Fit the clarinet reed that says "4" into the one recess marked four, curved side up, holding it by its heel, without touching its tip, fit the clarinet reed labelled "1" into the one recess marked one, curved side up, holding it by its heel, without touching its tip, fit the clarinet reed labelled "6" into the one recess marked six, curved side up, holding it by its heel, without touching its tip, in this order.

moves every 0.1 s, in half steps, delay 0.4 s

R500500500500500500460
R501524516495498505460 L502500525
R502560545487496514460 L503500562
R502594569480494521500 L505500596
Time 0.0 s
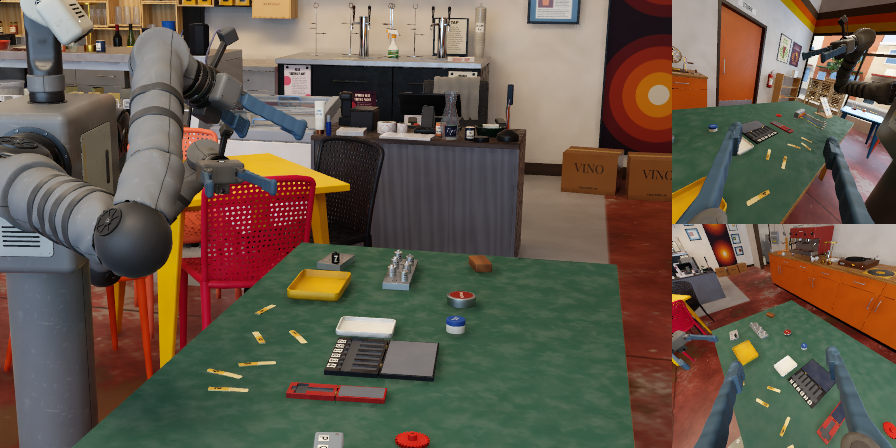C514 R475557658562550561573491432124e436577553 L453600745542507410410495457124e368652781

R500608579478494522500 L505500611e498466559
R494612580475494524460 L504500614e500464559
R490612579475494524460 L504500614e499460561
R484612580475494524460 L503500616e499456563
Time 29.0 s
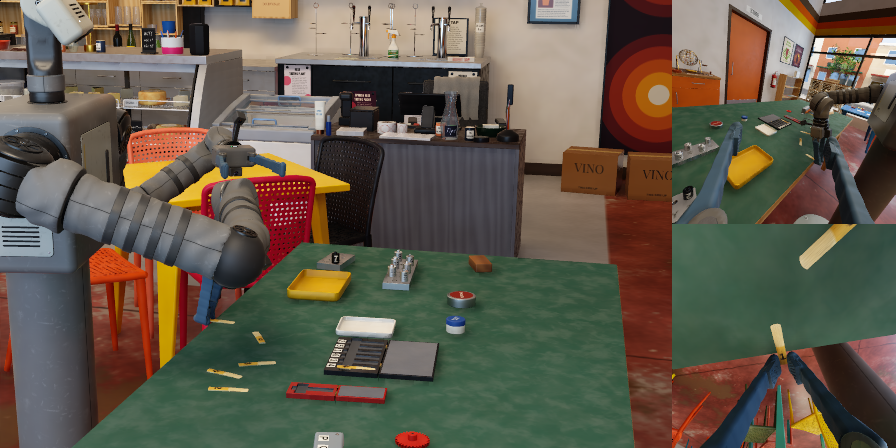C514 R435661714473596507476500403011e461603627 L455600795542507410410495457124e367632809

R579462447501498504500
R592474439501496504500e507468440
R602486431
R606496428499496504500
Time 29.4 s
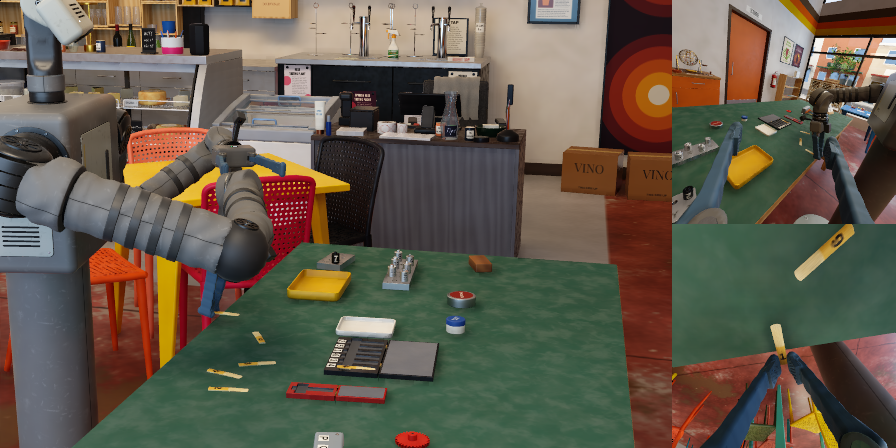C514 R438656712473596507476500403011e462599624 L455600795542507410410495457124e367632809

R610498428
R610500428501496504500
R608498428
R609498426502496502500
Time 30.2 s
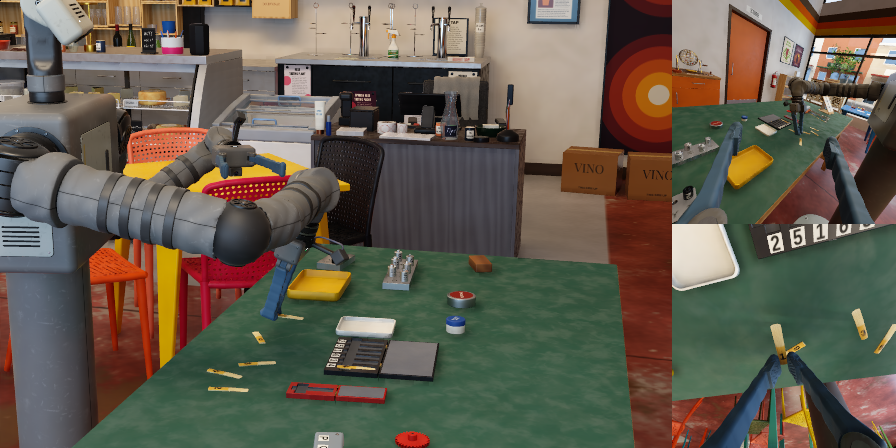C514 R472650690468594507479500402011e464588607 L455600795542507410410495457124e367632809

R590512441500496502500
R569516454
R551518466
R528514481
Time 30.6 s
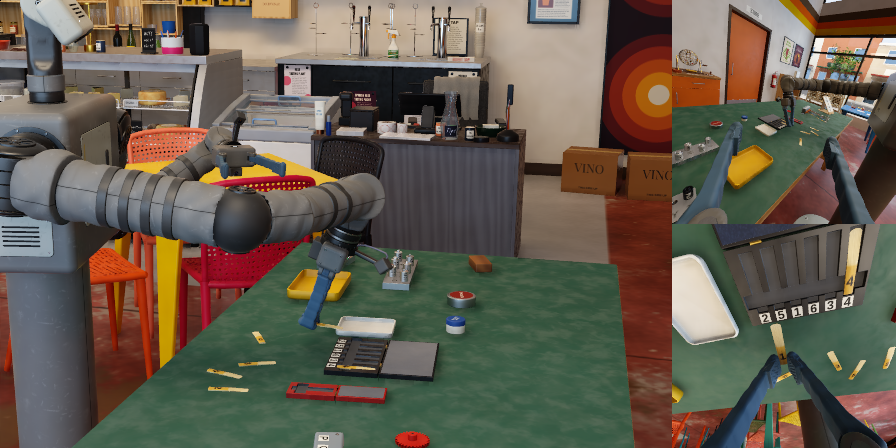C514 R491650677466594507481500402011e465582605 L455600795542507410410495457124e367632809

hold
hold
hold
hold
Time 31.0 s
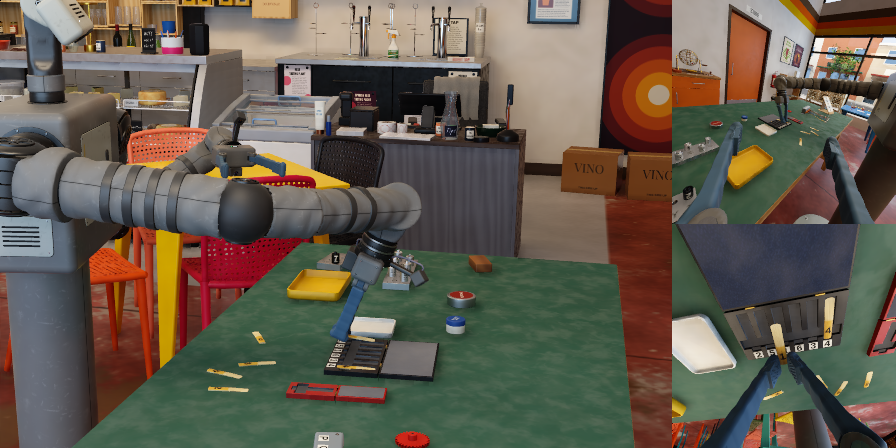C514 R504653668464593506483500401011e466580609 L455600795542507410410495457124e367632809

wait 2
R502510500
R502518500500500502500
R500522500
R500518500
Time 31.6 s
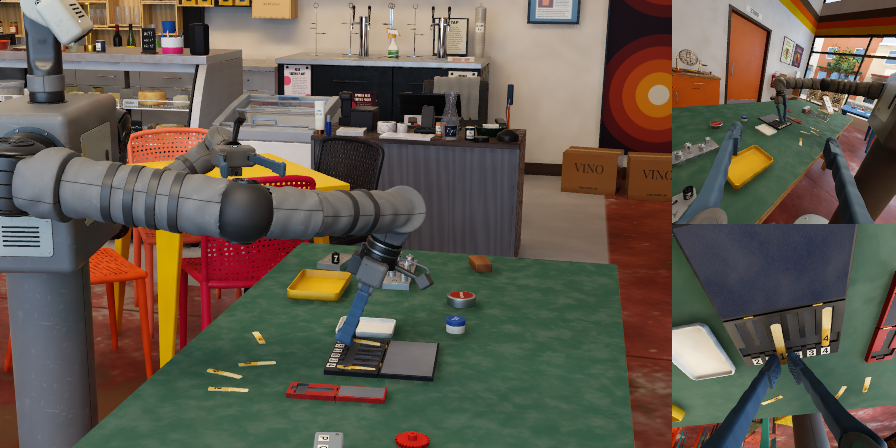C514 R505654667465593506483500401011e466580609 L455600795542507410410495457124e367632809

R500514500
R500512500
hold
R500504500
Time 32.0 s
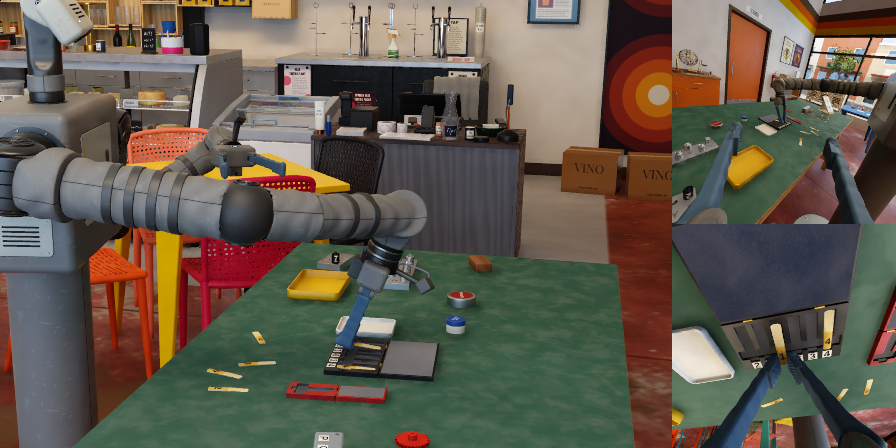C514 R506656668464593506483500401011e466581611 L455600795542507410410495457124e367632809

R500502500
hold
hold
hold
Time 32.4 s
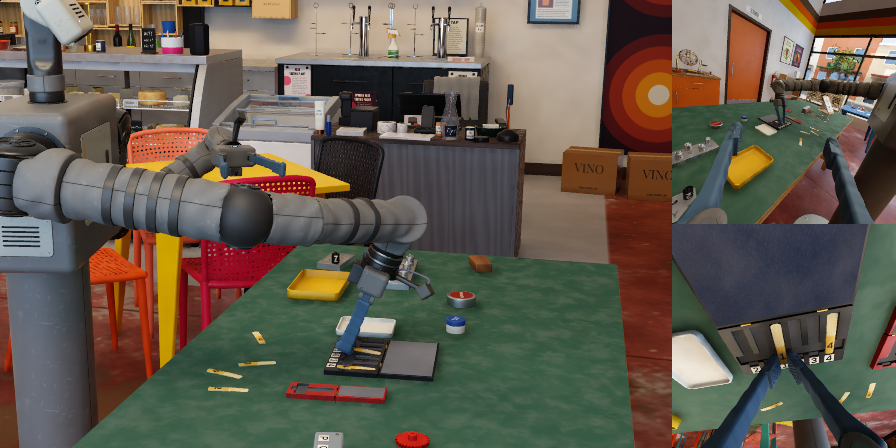C514 R506658667464593506483500401011e466583611 L455600795542507410410495457124e367632809

hold
R500500500500500500504
hold
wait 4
R498492502
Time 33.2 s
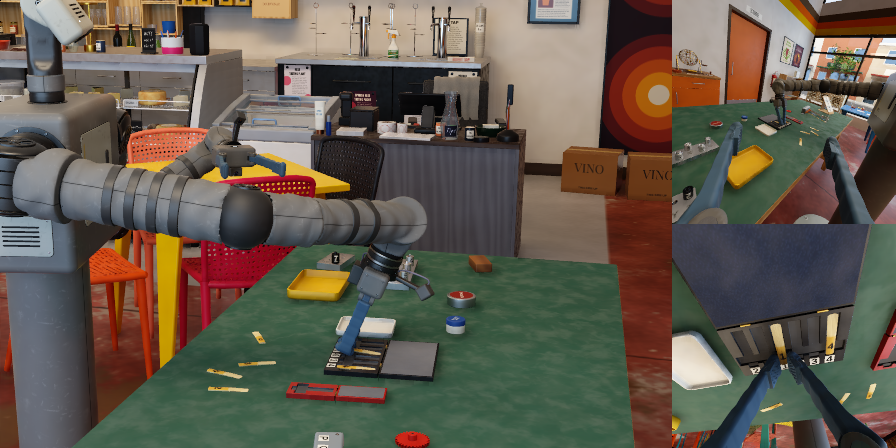C514 R506658667464593506483500401011e466583611 L455600795542507410410495457124e367632809

R496480501500498498500
R484464507501492494500
R467450514499484486500e497476463
R445452525498478479485
R423466535499472473500
R407484542499468471500
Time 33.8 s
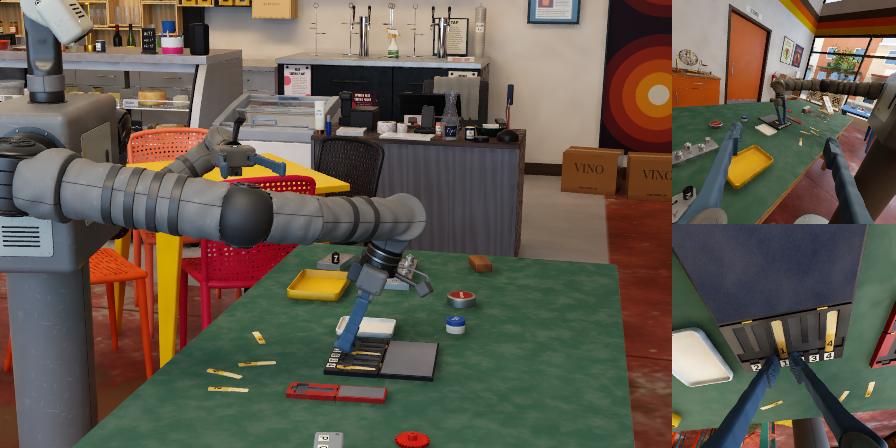C514 R505657668464593506483500401015e466582611 L455600795542507410410495457124e367632809

R400494547501466470500
R398498549503466470500
R396500548505466470500
R414500539506452477500
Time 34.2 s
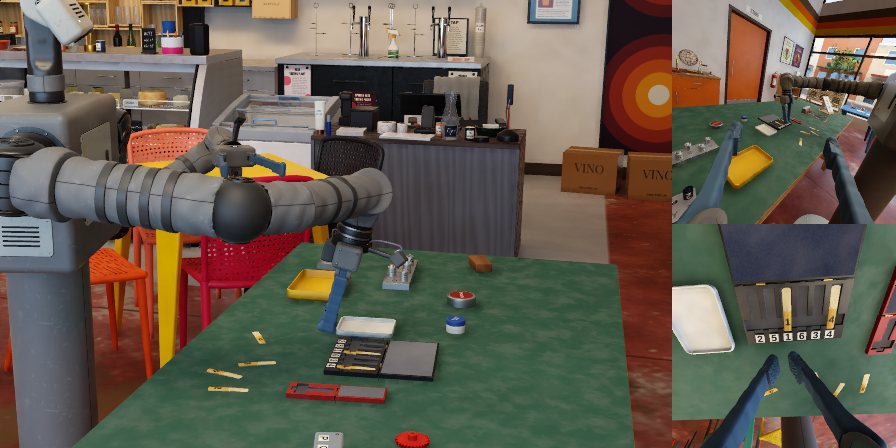C514 R495649672477597500497500400015e465578603 L455600795542507410410495458124e367632809

R447500525504424487500
R478500510503400496500
R493500503500386500500e503470505
R500500500500382502500
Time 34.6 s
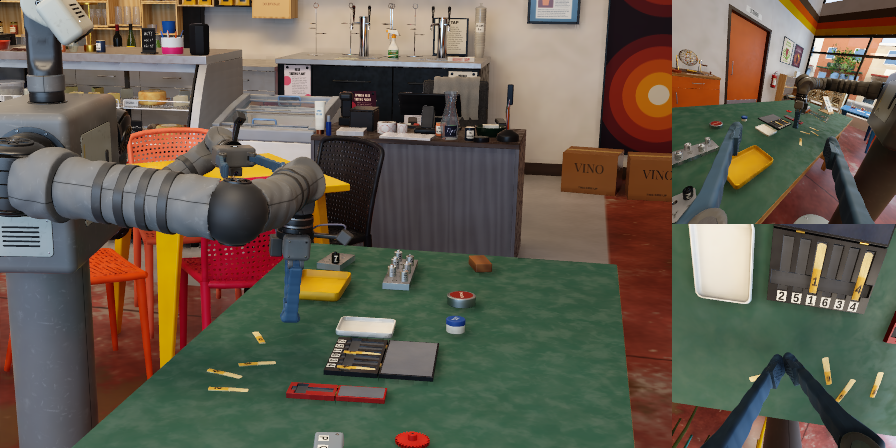C514 R480649679494600499515500401000e464578599 L455600795542507410410495458124e367632809

R500498500500380502500
R500500500500380502500
R500500500502380500500
R493510503502396500500
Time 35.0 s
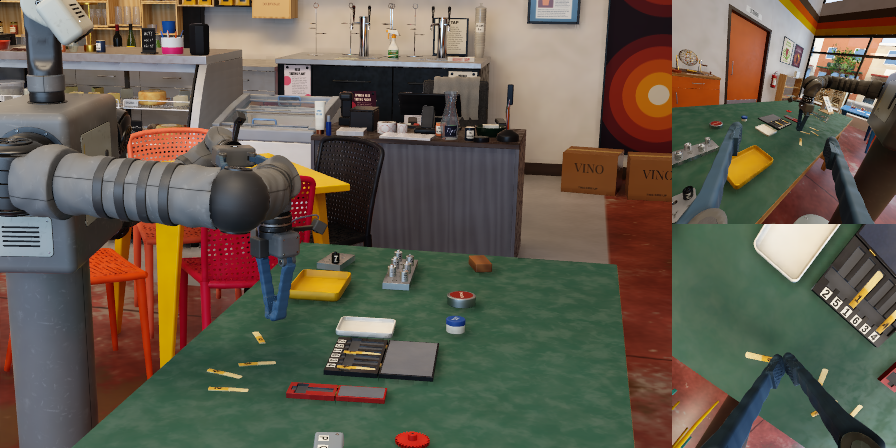C514 R473649683500600500569499428000e465574600 L455600795542507410410495458124e367632809

R478526508500424500500
R467542516500448500500
R458550519500460500500
R465544516500472500500
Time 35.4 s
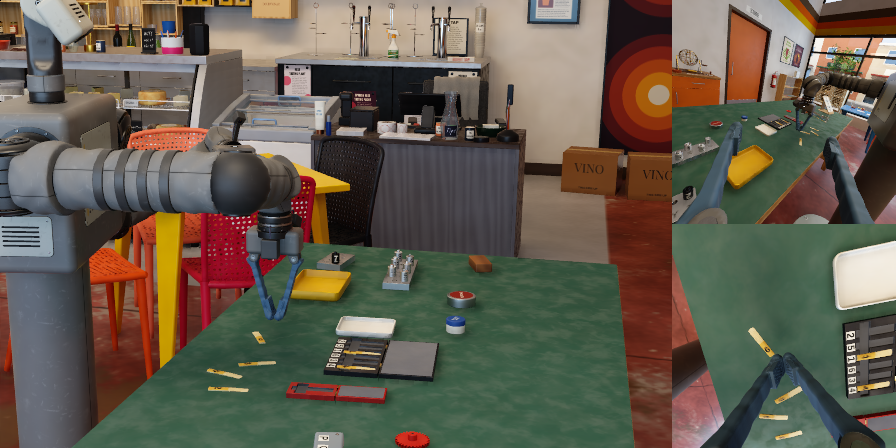C514 R473649683500600499598500482000e465568601 L455600795542507410410495457124e367632809

R478526508500484500500
R491510504
hold
hold
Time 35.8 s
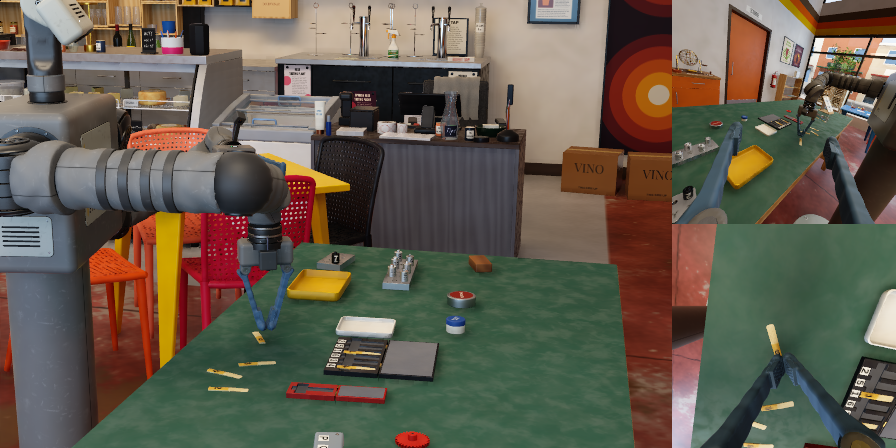C514 R468656685500600500597500524000e466569604 L455600795542507410410495457124e367632809

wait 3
R500508500
R498514500502498502500
R498522500
R498524500502502500500
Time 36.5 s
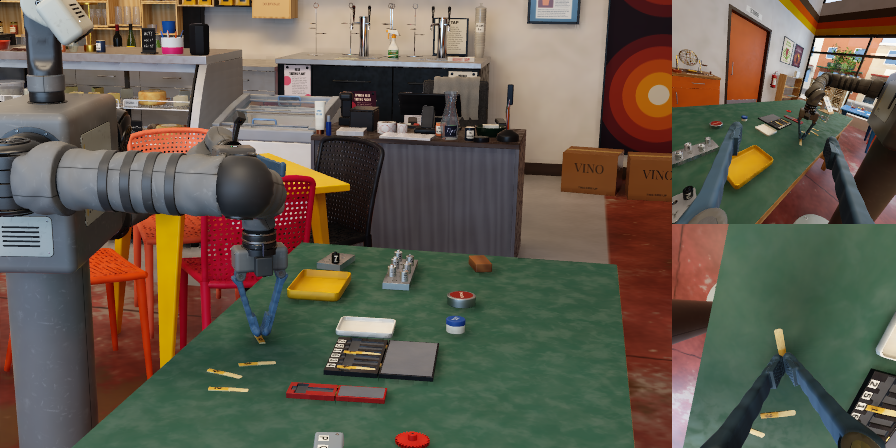C514 R466658686500600500596500528000e466570606 L455600795542507410410495457124e367632809

R492518499500516500500
R486512498500530500500
R480510496500542500500
R476510496500546502500
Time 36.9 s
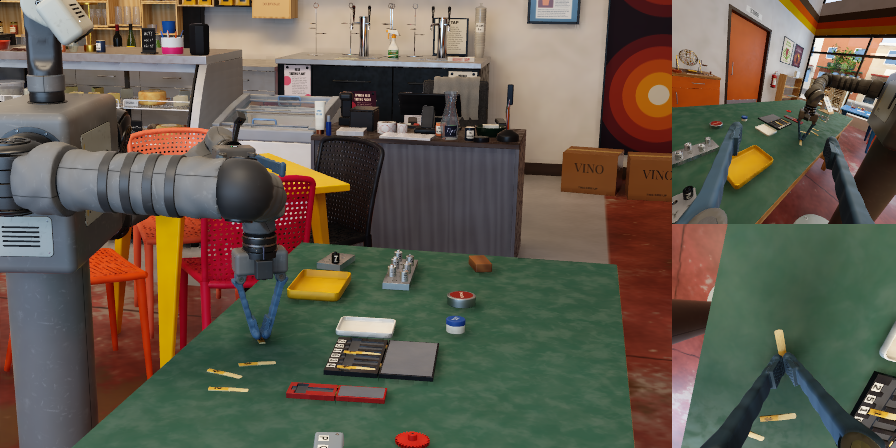C514 R466660686500600500596500529000e466572606 L455600795542507410410495457124e367632809

R476510498500548502500
R476510498498546502500
R474510497498546502500e497532495
R474510497500548502500e497532495
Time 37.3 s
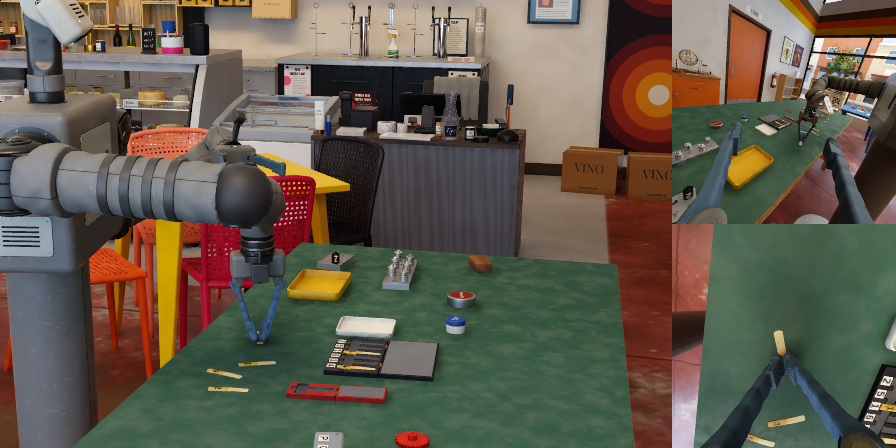C514 R465661686500600501598500518000e466574605 L455600795542507410410495457124e367632809

R476510498500548502500e495532493
R476510498500548502500
R476510498500548502500
R476510498500548502500
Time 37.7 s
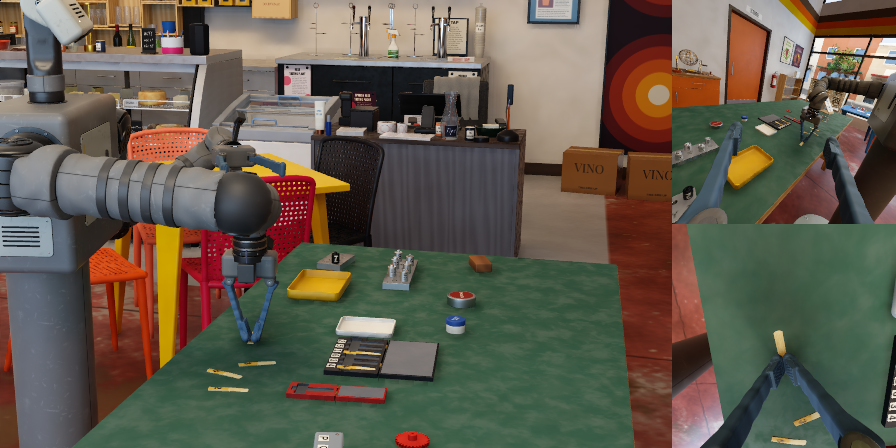C514 R461661686501600500599500488000e465577604 L455600795542507410410495457124e367632809

R478510500500548502500
R478510500500546502500
R477510502500546502500
R475510502500548502500
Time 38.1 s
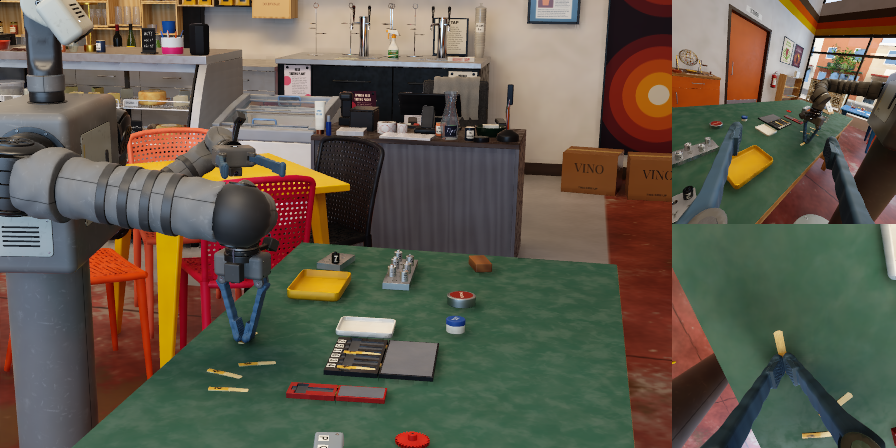C514 R458661686500600501592500461000e465581603 L455600795542507410410495457124e367632809

R475510502500548502500
R475510502498548500500
R477510502498548500500
R477510504500548502500
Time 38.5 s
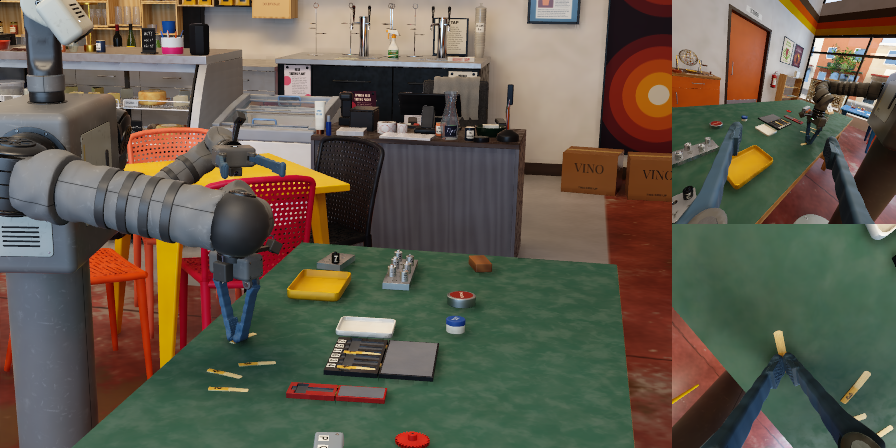C514 R454661686500600501578500437000e464584603 L455600795542507410410495457124e367632809

R477510504500546502500
R479510504500546502500
R479510506500548502500
R479510506500548502500
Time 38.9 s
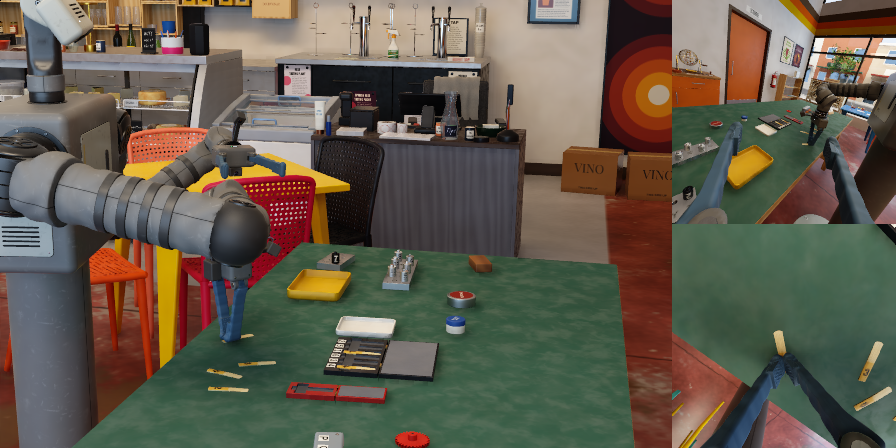C514 R451661686501600500557500418000e464588604 L455600795542507410410495457124e367632809

R479510506500548500500
R477510506500548500500
R476510508500548500500
R478510508500546502500
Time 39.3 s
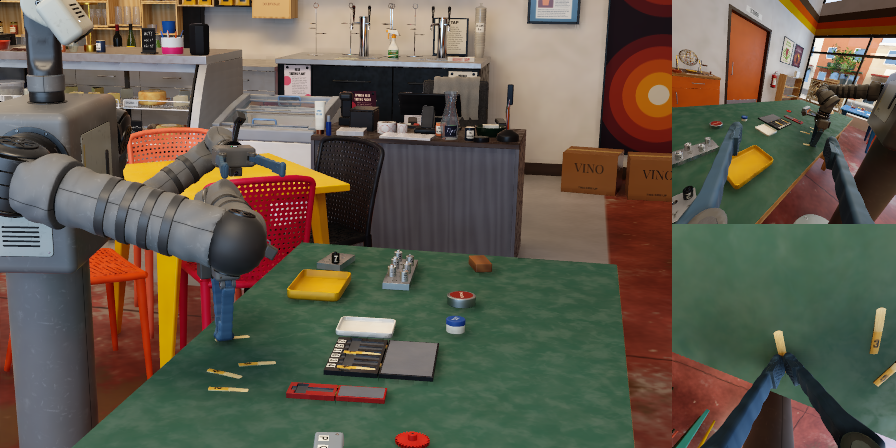C514 R448661687501600500536500407000e463592605 L455600795542507410410495457124e367632809

R478510508500546502500
R478510508500548502500e498514514
R478508510500548500500e501504516
R477508512500548500500e503498519
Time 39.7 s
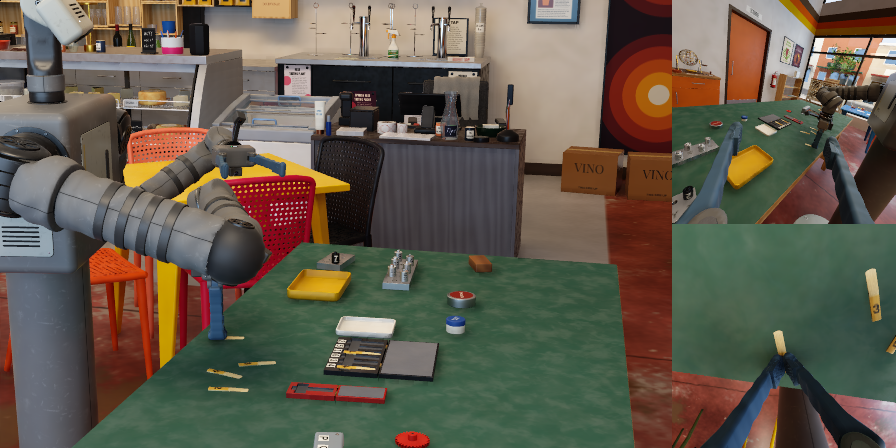C514 R445661689501600501505500400000e462596607 L455600795542507410410495457124e367632809

R477508512500548500500e500506520
R477508512500544502500e501506518
R484508509500532502500
hold
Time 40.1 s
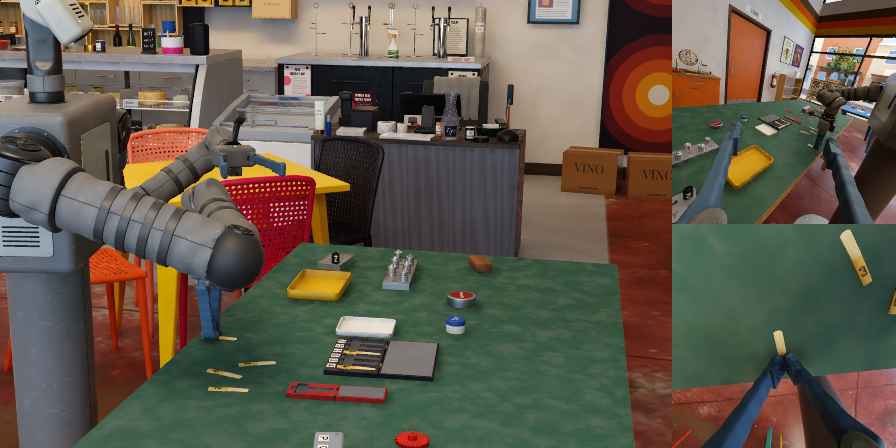C514 R441661690501600500477500403000e462598609 L455600795542507410410495457124e367632809

hold
hold
hold
hold
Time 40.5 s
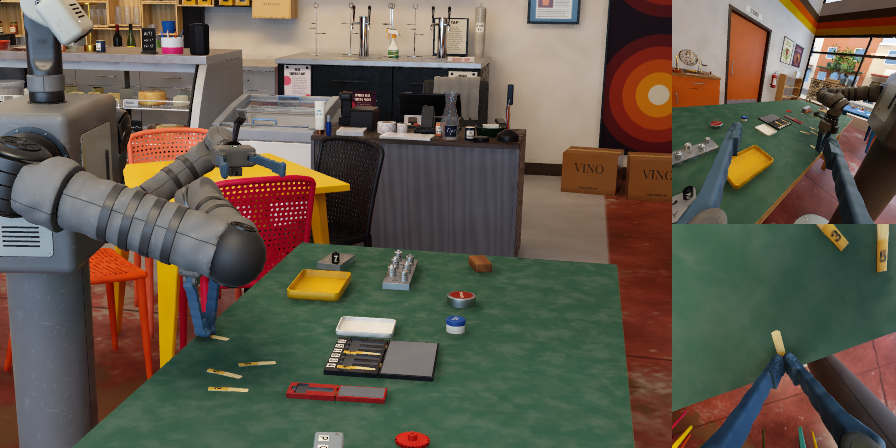C514 R438661692501600500454501411000e462598612 L455600795542507410410495457124e367632809

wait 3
R488508500500488500500
R479506502500476500500
R471506501500468500500
R473506501500466502500
R480506500500476502500
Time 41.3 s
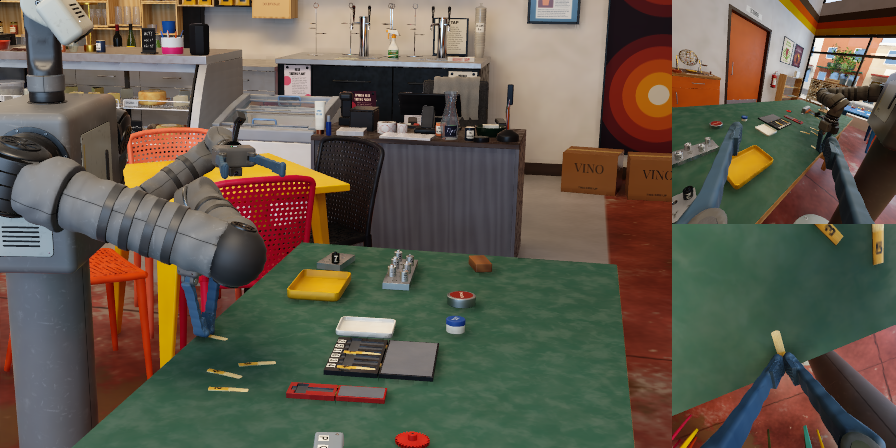C514 R438661692500600500451500413000e462598612 L455600795542507410410495457124e367632809

R488504500
R494498501
R496492499500498502514
R496490501503498509500
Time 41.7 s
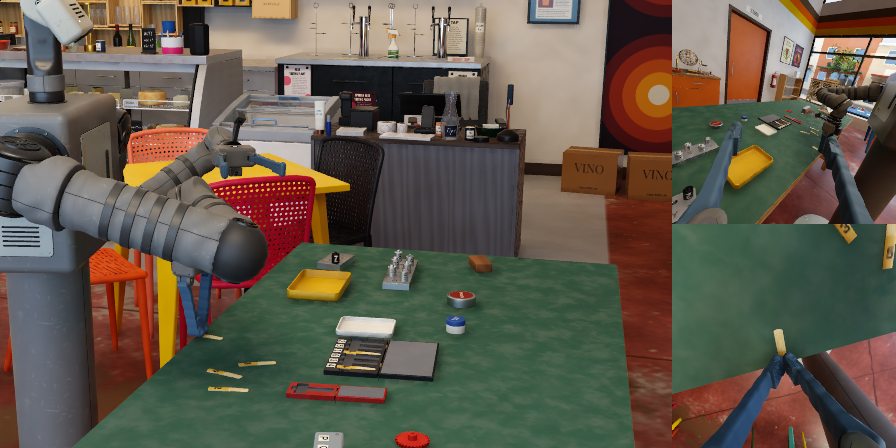C514 R435661693501600501465501406000e463597614 L455600795542507410410495457124e367632809

R495492503505498517500
R493496503506496523500
R491498503508496526500
R491500503508496526500
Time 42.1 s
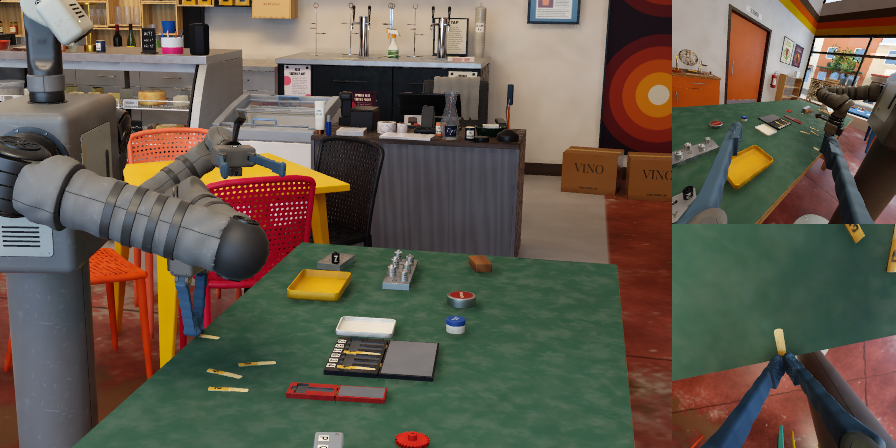C514 R433661693500600500471500404000e463596615 L455600795542507410410495457124e367632809

R491500503508498526500
R492500501508498526500
R491498503508496526500
R494500501508496524500
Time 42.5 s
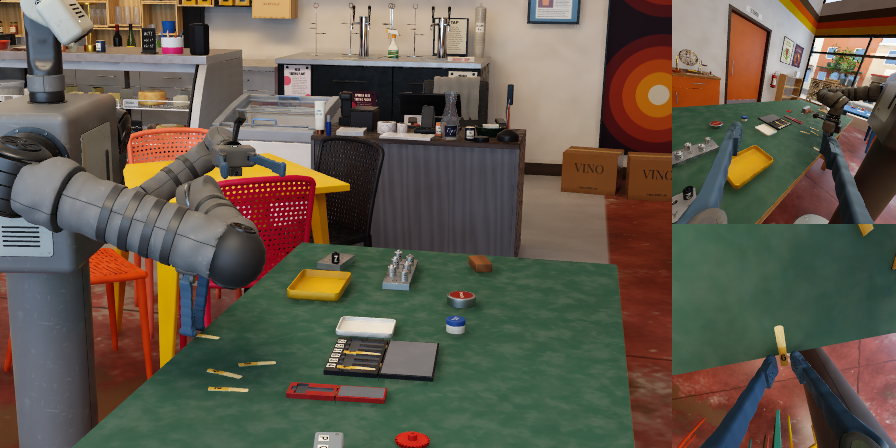C514 R432660693488599503472500404020e462599611 L455600795542507410410495457124e367632809

R494504501507498519500
R498508502504500513500
R500512500
R502510500
